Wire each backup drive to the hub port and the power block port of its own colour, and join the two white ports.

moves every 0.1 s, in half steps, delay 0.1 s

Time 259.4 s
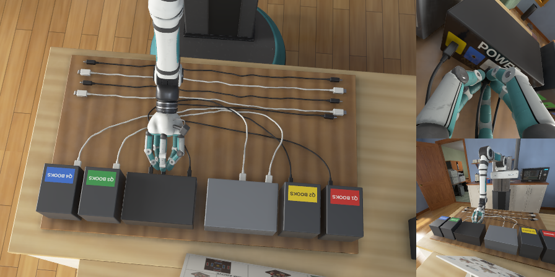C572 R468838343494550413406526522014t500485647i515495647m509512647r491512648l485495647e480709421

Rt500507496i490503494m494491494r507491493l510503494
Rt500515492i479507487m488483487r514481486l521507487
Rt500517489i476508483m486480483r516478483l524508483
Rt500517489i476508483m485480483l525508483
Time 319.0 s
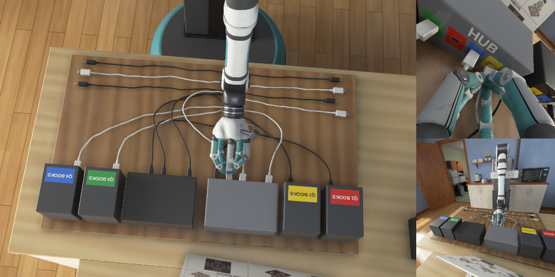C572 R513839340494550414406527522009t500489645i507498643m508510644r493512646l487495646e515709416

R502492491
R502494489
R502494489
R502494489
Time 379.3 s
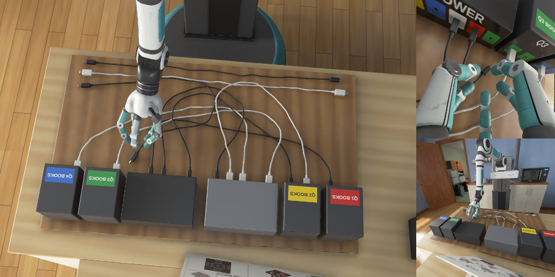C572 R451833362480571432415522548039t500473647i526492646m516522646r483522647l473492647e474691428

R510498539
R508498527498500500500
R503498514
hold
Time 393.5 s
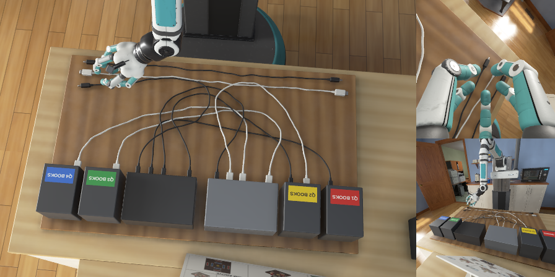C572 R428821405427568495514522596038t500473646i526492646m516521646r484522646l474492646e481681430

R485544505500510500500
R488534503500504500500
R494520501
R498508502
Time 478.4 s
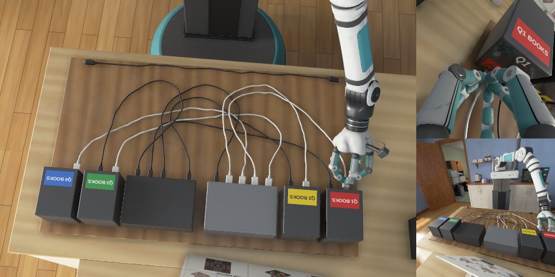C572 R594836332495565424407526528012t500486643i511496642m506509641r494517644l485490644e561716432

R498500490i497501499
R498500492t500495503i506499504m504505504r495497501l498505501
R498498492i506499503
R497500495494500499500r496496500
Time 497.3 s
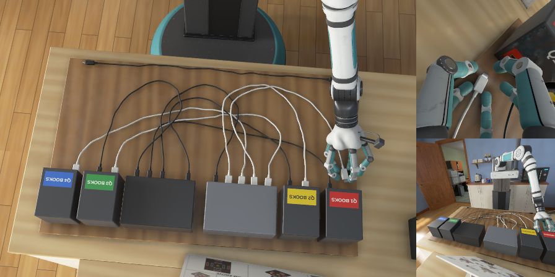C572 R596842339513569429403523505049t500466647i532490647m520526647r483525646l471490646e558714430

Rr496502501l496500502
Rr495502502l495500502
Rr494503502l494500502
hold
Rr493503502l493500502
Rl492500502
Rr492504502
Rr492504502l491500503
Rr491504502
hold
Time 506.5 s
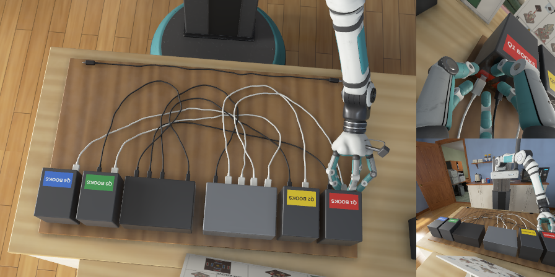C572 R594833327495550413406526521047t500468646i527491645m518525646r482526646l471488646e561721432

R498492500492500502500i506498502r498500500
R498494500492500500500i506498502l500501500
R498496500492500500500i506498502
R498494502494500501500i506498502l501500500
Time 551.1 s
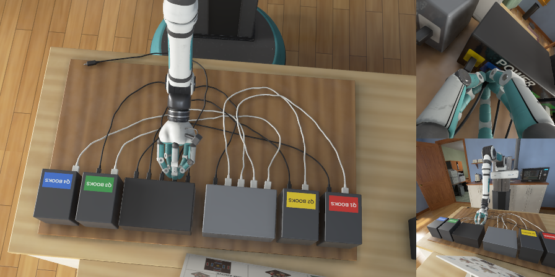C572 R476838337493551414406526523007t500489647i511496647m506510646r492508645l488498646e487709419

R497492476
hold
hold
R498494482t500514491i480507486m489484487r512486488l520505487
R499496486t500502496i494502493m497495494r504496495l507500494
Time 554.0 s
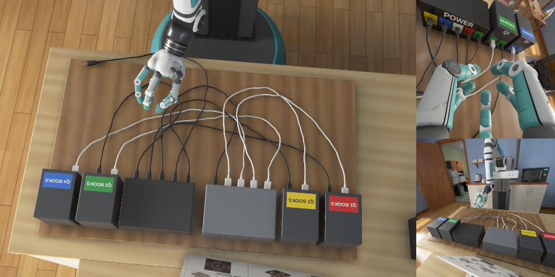C572 R460812381458557430428526564038t500473647i526491647m516522647r484522647l474492647e488676431

R461502584505538497500
R460502582505538495500
R460504582505538495500
R460506582505536495500
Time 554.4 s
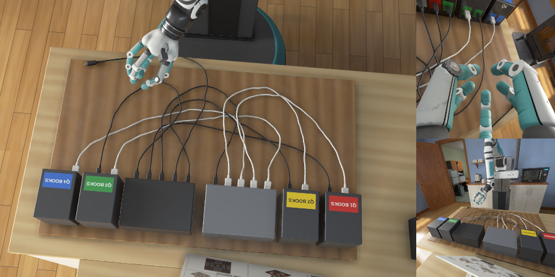C572 R451812399443561445448525582038t500473647i526491647m516522647r484522647l474492647e487673434

R460510582505536495500
R458512579505536495500
R455520577503536495500
R456528571503536495500
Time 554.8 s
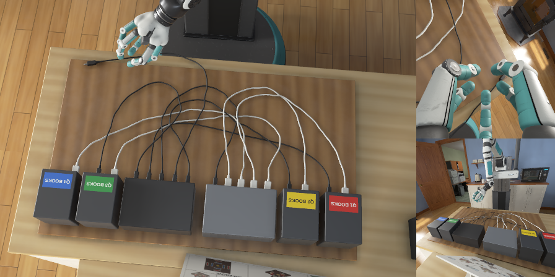C572 R443814417434566464473524593038t500473647i526491647m516522647r484522647l474492647e483672436

R459540556503530495500
R462550541501524496500
R468556523502514498500
R476554511502506500500
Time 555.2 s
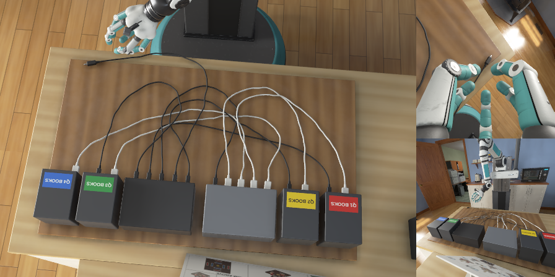C572 R433822430430568480495523597038t500473647i526491647m516522647r484522647l474492647e474678436

R482544504500502500500
R486534503
R492518502
R498506500
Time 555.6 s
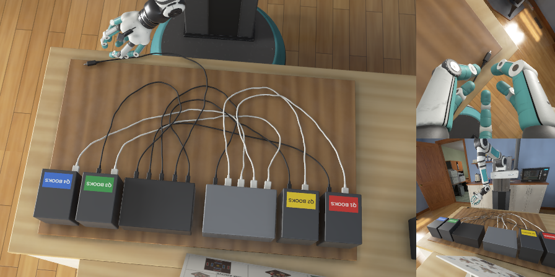C572 R429831431429569483498523597038t500473647i526491647m516522647r484522647l474492647e468688433

hold
hold
R485504497
R468508493500502500500
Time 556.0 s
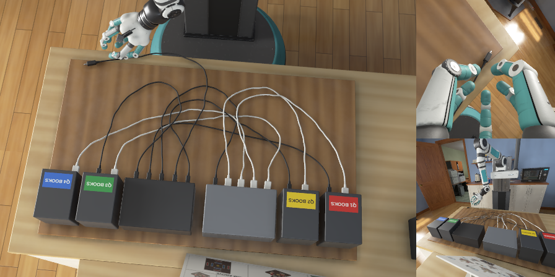C572 R429832431429569483498523597038t500473647i526491647m516522647r484522647l474492647e468688433

R450514488500504498500
R442516486
R442520488
R451524490500502500500
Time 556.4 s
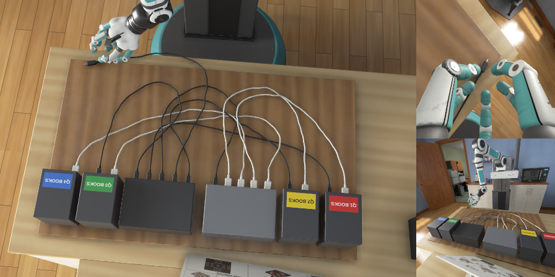C572 R419834429430569484500523597038t500473647i526491647m516522647r484522647l474492647e461690437

R465532491
R478534494
R490530500
R496522501
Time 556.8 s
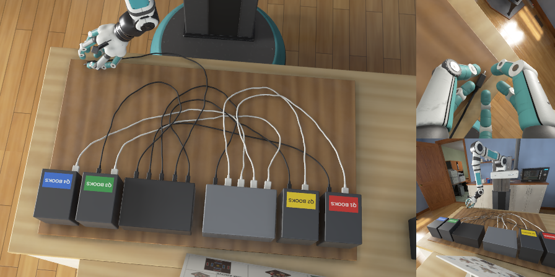C572 R411840427430569484501523597038t500473647i526491647m516522647r484522647l474492647e456696438

hold
Rl499500500
R500504502
hold
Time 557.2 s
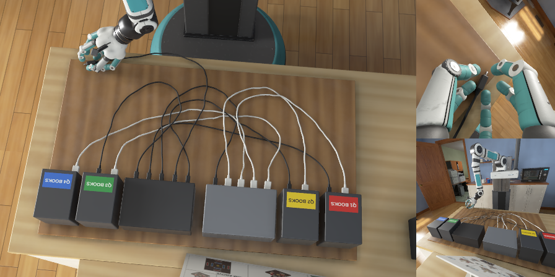C572 R410843427430569484501523597038t500473647i526491647m516522647r484522647l476492646e455698438

Rl497500501
Rl496500501
Rt500502500i497501500m498498500r501498500l499501501
R500504500t500506500i494502500m496495500r503495500l503502501
R498506500t500509500i491503500m494493500r505492500l507503501
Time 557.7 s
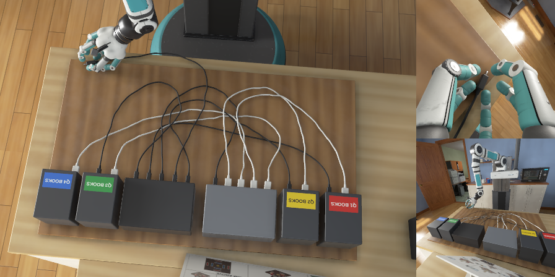C572 R410843427430569484501523597038t500473647i526492647m516521647r484522647l477491646e455698438

R498508502t500511500i490503500m493491500r507491500l509504501
R498508500t500505500i494502499m496495499r500500499l504503500
R500506498t500505499i494502499m496495499l498501499
R500506498t500502498i496501497m498497497r503492496l503503497
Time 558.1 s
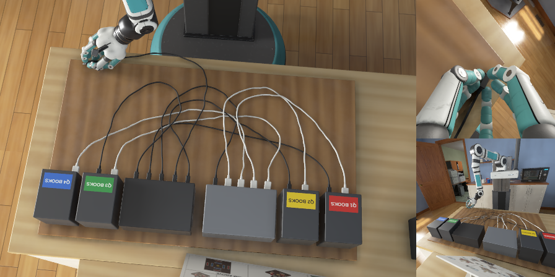C572 R410844427430569484501523597020t500484647i516495647m510513647r490518648l485493647e455699437

Rt500507496i490503494m494492494r508485494l509505495
Rt500510493i485505490m491487490r512479489l515507491
Rt500511493i484505489m491487489r512478486l516508489
R498500498500500500500t500503498i495502497m497495497r505487493l507505496
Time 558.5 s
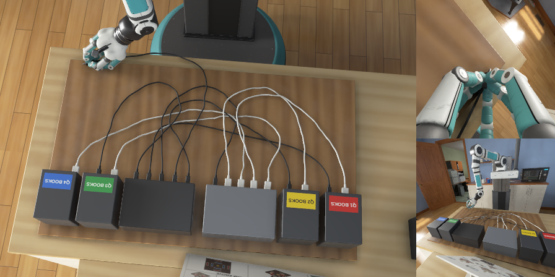C572 R410845427430569485501522597011t500489644i509497643m505508643r493517647l488493644e455700437

Rt500497502i503499502m502502502r498495499l499504501
Rt500503499i496502498m498496498r503489494l507506496
R500502502t500509494i488505491m493490492r508482488l514509490
Rt500511493i486505490m492488490r509481487l516509488
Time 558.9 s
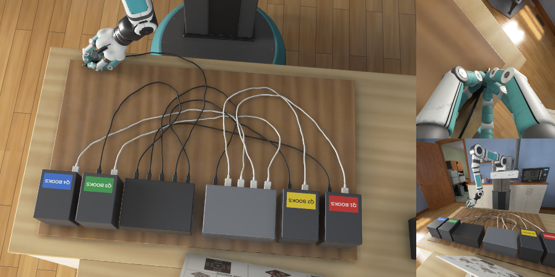C572 R410844427430570485501522597011t500487645i510496644m506508643r494516646l488492645e455700437

Rm492489491l515509489
hold
R500500502
R500498500
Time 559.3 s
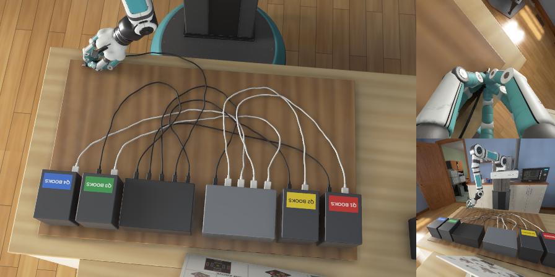C572 R410845427430569485501522597007t500489643i508497642m505507642r495514645l489492644e455700437

R500494498
R501490496
R500486490
R500484482
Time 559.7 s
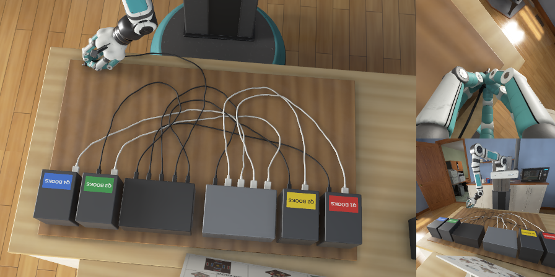C572 R410843426430569485501522597007t500489643i508497642m505507642r495514645l489492644e455698437

R499486476
R498488474
R497492478
R499498488
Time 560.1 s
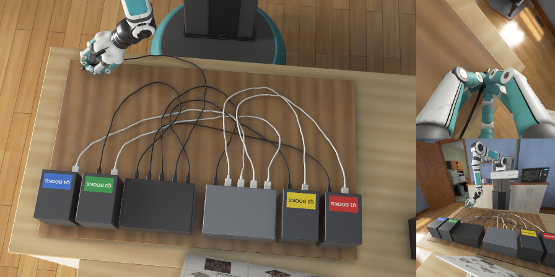C572 R410840421430569485501522597007t500489643i508497642m505507642r495514645l489492644e458695437

hold
hold
R500488502
R500474502500498500500
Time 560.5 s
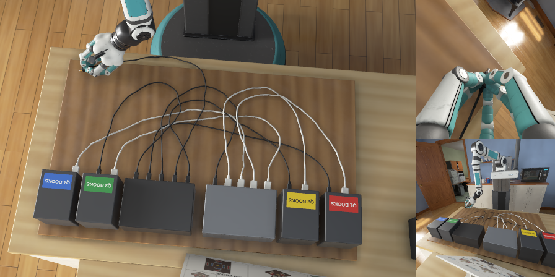C572 R410839420430570485501522597007t500489643i508497642m505507642r495514645l489492644e459695436

R500456500500494500500
R498442498500488500500
R497434497498478500500
R497436495498470500500
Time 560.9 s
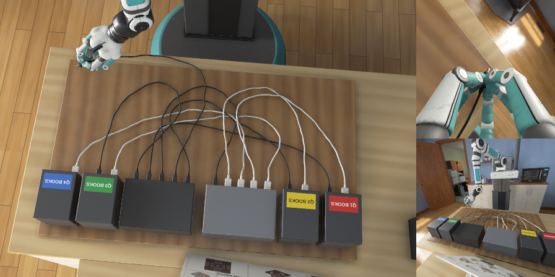C572 R409828419431569480494522597007t500489643i508497642m505507642r495514645l489492644e460686440

R494436493498466500500
R494436491498464500500
R494436489498462500500
R490438484498462500500
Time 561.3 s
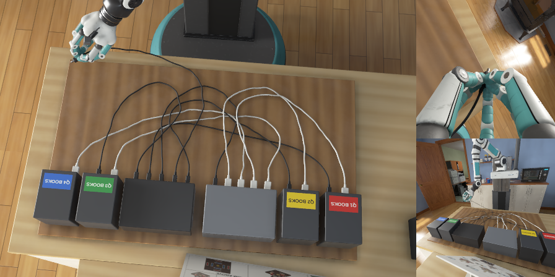C572 R409814417438569462470523592007t500489643i508497642m505507642r495514645l489492644e459673450

R489444476498464500500
R487450466498464498500
R482462455498462498500
R479474447498462500500
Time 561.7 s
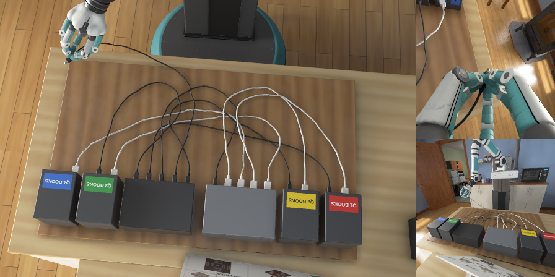C572 R406802410451568446446525581007t500489643i508497642m505507642r495514645l489492644e459663461

R478490443498462500500
R479504441498462498500
R481514439498462498500
R483520440498462498500
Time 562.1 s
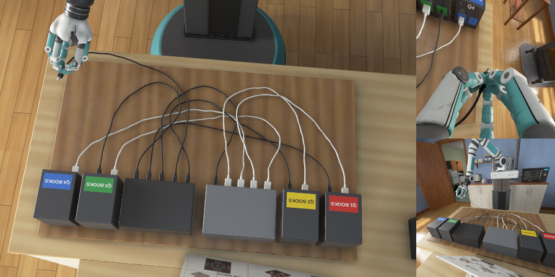C572 R402801397468568434426526562007t500489643i508497642m505507642r495514645l489492644e456665463

R485526442498462498500
R487532441498464498500
R490540435500474500500
R491548428500482500500
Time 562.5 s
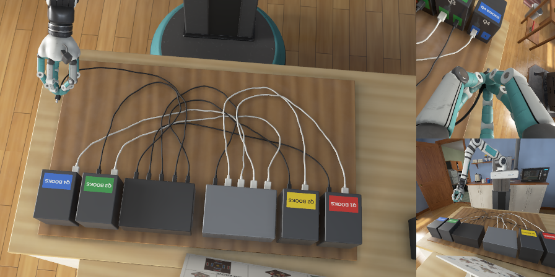C572 R399806384487567427413527541007t500489643i508497642m505507642r495514645l489492644e449675460

R492556422
R491562420
R493562420
R494562424
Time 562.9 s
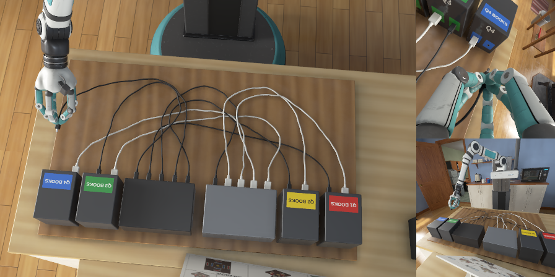C572 R397819367491567427411527536007t500489643i508497642m505507642r495514645l489492644e446690451

R496556431
R496550442
R496540452
R498532464
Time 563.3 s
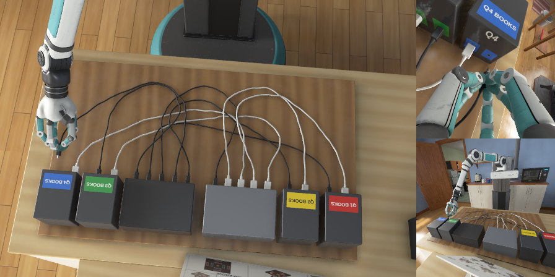C572 R396830352491567427411527536007t500489643i508497642m505507642r495514645l489492644e446707443

R500522473
R498516482
R498508492
R502504500
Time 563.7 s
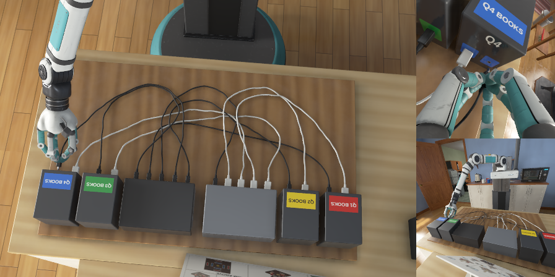C572 R395835347491567427411527536007t500489643i508497642m505507642r495514645l489492644e447715440

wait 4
R500500500
hold
hold
hold
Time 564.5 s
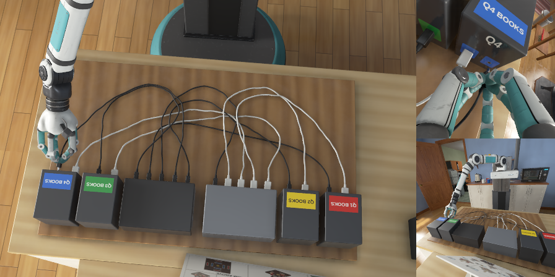C572 R395835347491567427411527536007t500489643i508497642m505507642r495514645l489492644e447716440

R502502500497498503500
R502506498493496506500
R501508496493496506500
R501508496493496506500
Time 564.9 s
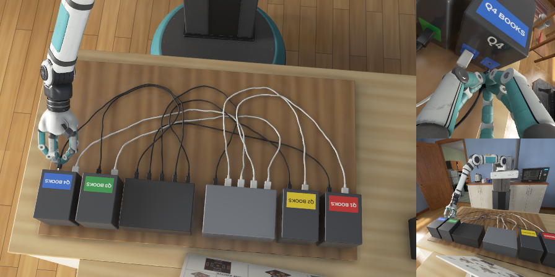C572 R396835346490565424409526534007t500489643i508497642m505507642r495514645l489492644e447717440

R503506493
R500502492
R500500490
R500502492
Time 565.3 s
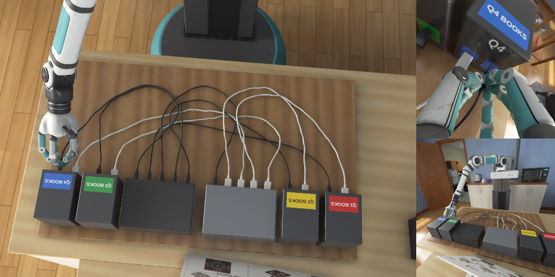C572 R396836344490563423409525532007t500489643i508497642m505507642r495514645l489492644e447719440

R501502494
R501500494
R500500490
R500500490
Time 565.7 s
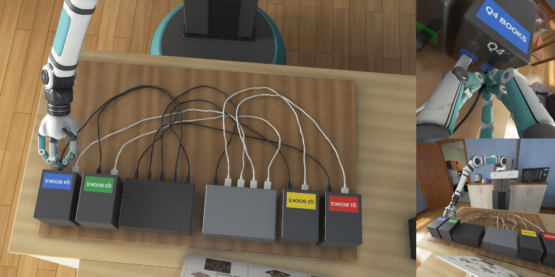C572 R395836343490563423409525532007t500489643i508497642m505507642r495514645l489492644e448720440

R501500487i488504492
R501500485
Rr508483489
hold
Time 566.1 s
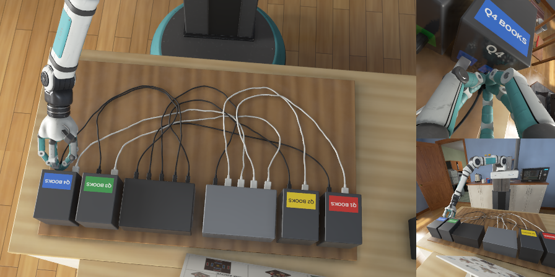C572 R395836342490563423409525532006t500489643i508497642m504507642r495514645l488492644e448721439

hold
hold
Rr507483489
hold
R501498496498498500500t500506496i491504494m495492494r507485491l513508491
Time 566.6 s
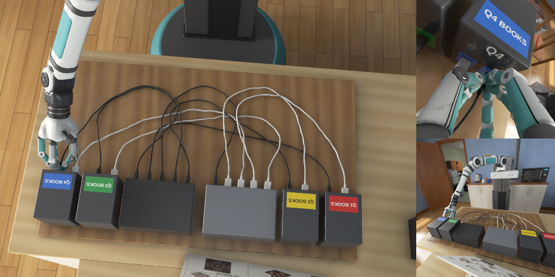C572 R395836341490563423409525532006t500489643i508497642m504507642r495514645l488492644e448722439

R500496498494498501500t500498500i501500499m501500499r500494496l503505497
R500494498490496502500t500488502i512497503m508510503r493504500l491501501
R500492498490496502500t500486503i516495504m511514504r491507501l487499502
R498492498490498502500m509512504r490507502l487500503
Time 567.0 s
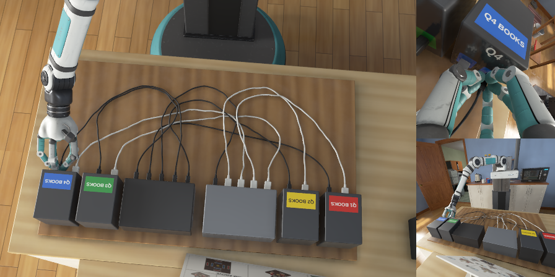C572 R396835341491560420408525529018t500483644i514495643m508512643r492517645l484492645e448722440

R498494500490498502500r492505502l490500502
R500494500490496502500i506498502r497502501l497500501
R500494500492496502500t500499500i506499502
R501496506492496500500i507498503r501499500l502500500
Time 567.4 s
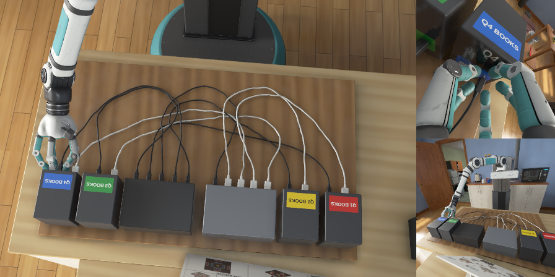C572 R395834341492554416407526525036t500475646i521493645m515521646r483522647l474492647e447723440

R501500516490496500500i507498503
R503506524492498502500i506498503
R504510528i501500500
R503512524i498501499
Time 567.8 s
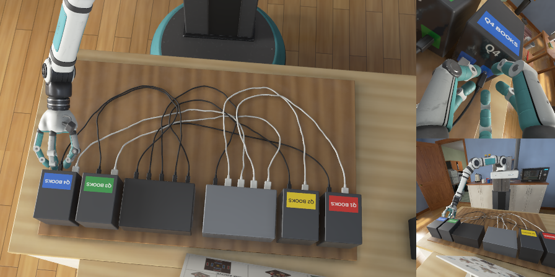C572 R396834344494549413406527522036t500474646i528491648m515521646r484521647l475492647e445724442

R502518518
R503518512
R501514506
R500508502i499500500
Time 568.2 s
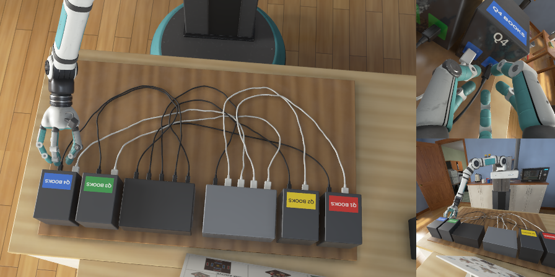C572 R396837347494549413406527522036t500474646i526492647m515521646r484521647l475492647e444725443

hold
R502502502
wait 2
Rt500503500i496501500m499498500r502497500l504501500
R500500500t500504500i495502500m498497500r503496500l505502500
Rt500504500i495502500r503496500l505502500
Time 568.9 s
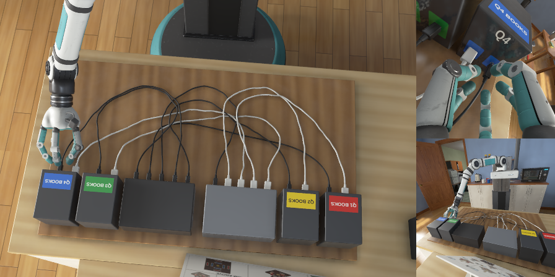C572 R396838347494549413406527522035t500475646i524492647m515521646r485521647l476492647e444726443

Rt500504501m497497501r503497500
Rt500503498i494502497m497496498r504496497l506502497
Rt500501500i499500500m500499500r501499500l501500500
R502502500m500499500
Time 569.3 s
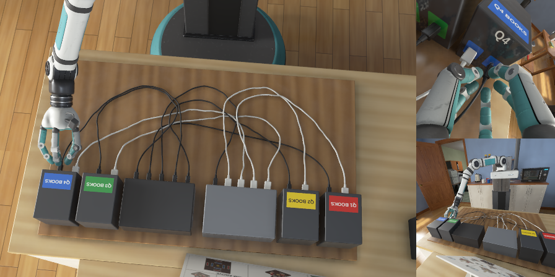C572 R396838347494549413406527522025t500480647i519494646m512517647r488516646l481494646e444726443

R502502498m500500501l498499501
R501500496
R500500492
R500500490
